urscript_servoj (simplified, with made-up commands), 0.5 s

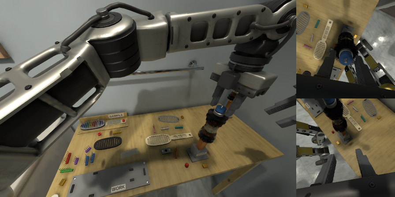R joints 116 76 -103 99 -51 85 -62, 409 -299 1035, 4 57 -82, 100 -7 0, 42. L joints 113 -17 -91 56 -68 96 17, 408 -151 1045, 0 0 -100, -83 -55 0, 40. Torso joints 356. Base. Camera 126 19 1246, 80 17 -58, 21 -98 0
right: servoj([2.0330, 1.3312, -1.7992, 1.7197, -0.8893, 1.4836, -1.0776])
right: rq_move(158)
left: servoj([1.9643, -0.2917, -1.5875, 0.9722, -1.1881, 1.6751, 0.2937])
left: rq_move(161)
set_torso([0.356])
set_base([0.000, 0.000, 0.0000])

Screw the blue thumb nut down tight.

left: servoj([2.0183, -0.2952, -1.6739, 0.9693, -1.0868, 1.6273, 1.3670])
set_base([0.000, 0.000, 0.0003])
